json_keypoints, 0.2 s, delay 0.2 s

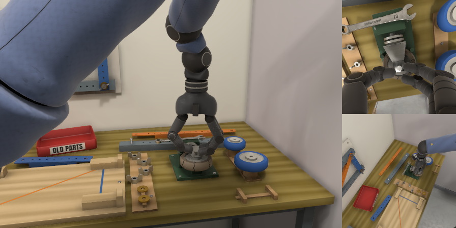R 405 -705 75, -1 0 -100, -41 -91 0, 14, tips 0 -19 159, 15 18 160, -15 16 160. Base. Camera -316 -415 434, 91 -28 -30, -30 -96 -2
{"arm": {"points": [405.9, -705.9, 195.1, 411.8, -690.0, 75.1, 398.1, -720.8, 75.1], "thumb": [0.0, -18.8, 158.9], "index": [15.2, 18.3, 160.4], "middle": [-15.2, 16.4, 159.7]}, "base": [0.0, 0.0, 0.000]}

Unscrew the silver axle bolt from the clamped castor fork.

{"arm": {"points": [409.9, -701.2, 193.8, 424.9, -695.4, 73.6, 393.0, -707.3, 73.9], "thumb": [0.0, -18.9, 159.2], "index": [15.2, 17.7, 160.5], "middle": [-15.2, 17.4, 159.9]}, "base": [0.1, -0.2, 0.000]}
